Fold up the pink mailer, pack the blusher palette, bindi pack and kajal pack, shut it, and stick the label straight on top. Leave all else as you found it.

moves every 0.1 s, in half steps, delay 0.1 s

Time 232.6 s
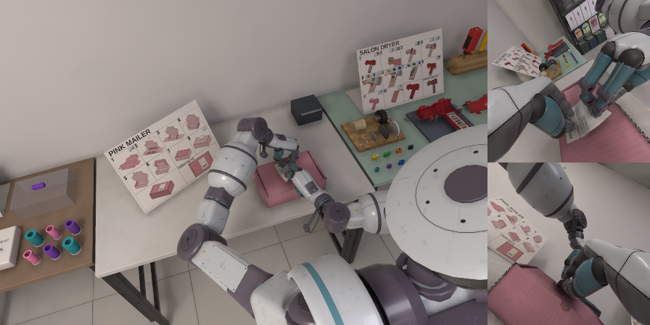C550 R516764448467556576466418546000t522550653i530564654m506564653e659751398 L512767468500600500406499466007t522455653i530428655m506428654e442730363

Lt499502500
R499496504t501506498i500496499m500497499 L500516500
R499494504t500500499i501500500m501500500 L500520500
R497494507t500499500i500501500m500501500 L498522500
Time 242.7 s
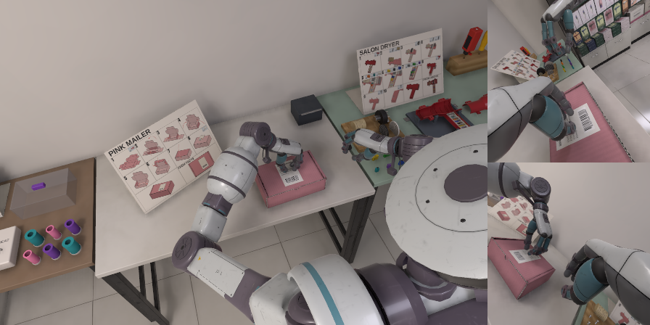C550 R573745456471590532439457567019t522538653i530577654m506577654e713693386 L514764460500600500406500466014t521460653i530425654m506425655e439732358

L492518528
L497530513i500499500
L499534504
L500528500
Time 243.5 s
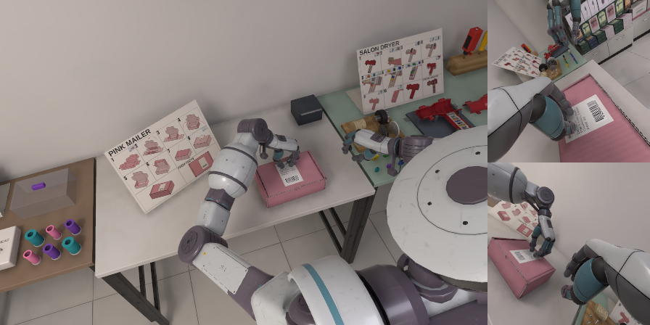C550 R573745456471590532439457567019t522538653i530577654m506577654e713693386 L512767467500600500406500466014t521459653i530424654m506425654e442731362

hold
hold
hold
R510494518492494490500t500496500i500505500m499505500 L500500500t500505501i500496501m500495501e492496500
R523488532484488481500t500492500i500508500m499508500 L496474499t500510501i500491501m500490501
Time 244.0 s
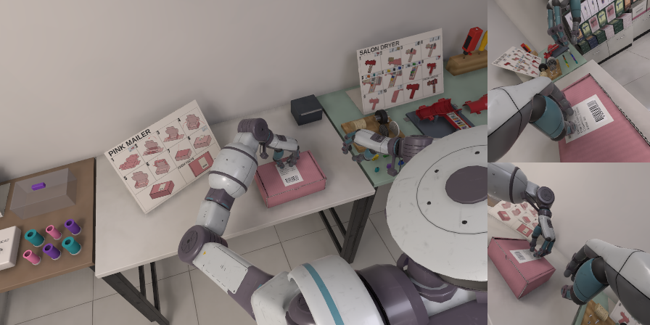C550 R573745456471590532439457567019t522538653i530577654m506577654e713693386 L512767467499600500406499466014t521459653i530425654m506425654e442731362

R529478539478484476500t500489500i500511500m500511500 L481452490500494498500t500515500i500488500m500485500
R530476536476482475500t500489500i500511500m500511500 L465442479500486498500i500489500m500489500
R527480529478484476500t500489500i500511500m500511500 L437454456500474500500t500510500i500490500m500491500
R524484523481486480500t500489500i500511500m500511500 L409464440500462500500t500509500i500491500m500492500
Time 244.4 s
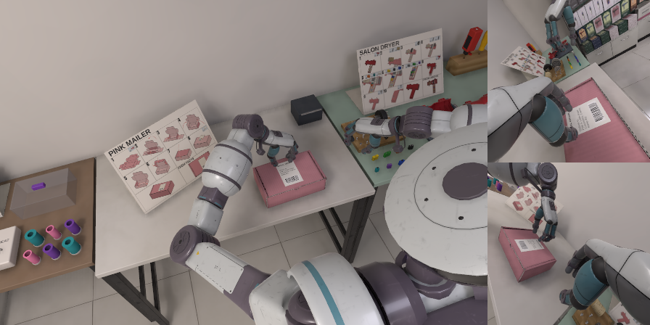C550 R580742463485598514425480563045t521526653i530591654m506591654e712685391 L507758464500600500408500460043t521473653i530411655m506410655e437728360

R513490513487492487500t500489500i500511500m500511500 L388466430500456498500t500510500i500490500m500491500
R503496505t500489500i500510500m500510500 L384468427500454498500t500511500i500490500m500490500
Rt500493500 L386468427500454500500t500509500i500491500m500491500
L388466428498454500500
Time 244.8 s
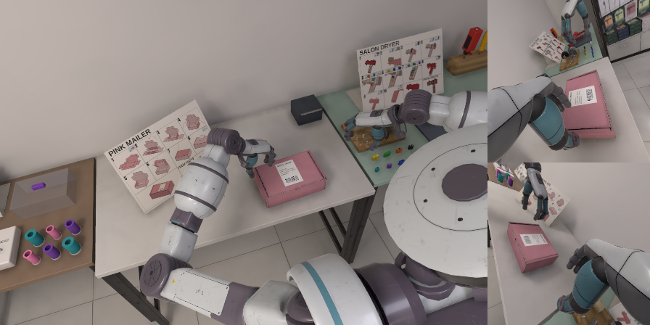C550 R583740465493600506421490561072t521512653i530604654m506604654e709683395 L484750449500600500426500432067t521486654i530398655m506398655e420726338

L390466428498456500500e436452385
L390468430498456500500
L405474439498462500500
L427480455500470500500
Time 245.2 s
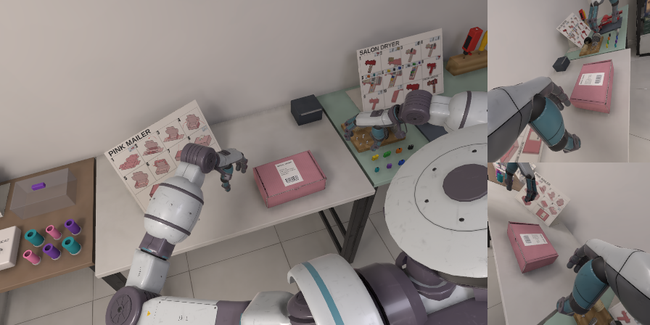C550 R583740465492600506421490561075t521510653i530606654m506606654e709683395 L461743434500600500452500412074t521489653i530395655m506395655e407716313

L458490475498482500500
L486498491498494500500
hold
hold
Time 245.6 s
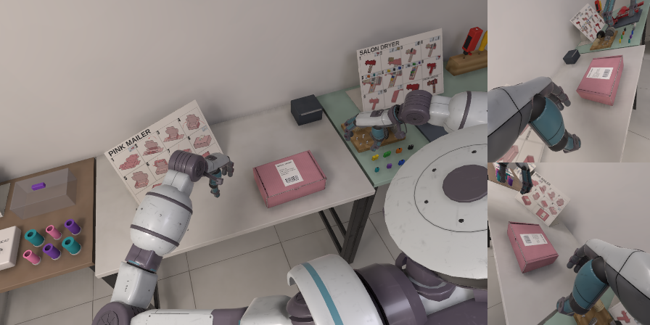C550 R583740465493600506421490561075t521510653i530606654m506606654e709683395 L453740429500600500462500408074t521489653i530395655m506394655e403711302

hold
R500500500500498500500
R500500500
L500500498
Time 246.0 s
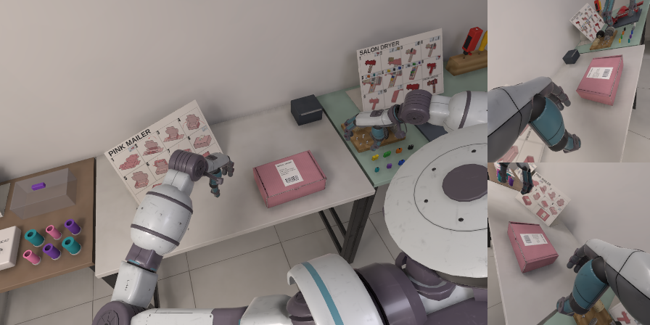C550 R583740465493600506421490560075t521510653i530606654m506606654e709683395 L453740429500600500462500408074t521489653i530395655m506394655e403711303

hold
hold
hold
hold
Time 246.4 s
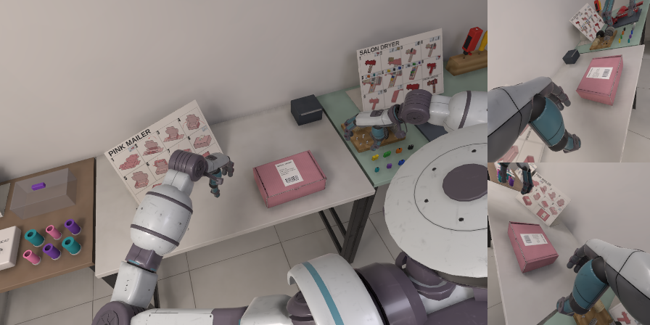C550 R583740466493600506421490560075t521510653i530606654m506606654e709683395 L453740429500600500462500408074t521489653i530395655m506394655e403710302

hold
hold
hold
hold
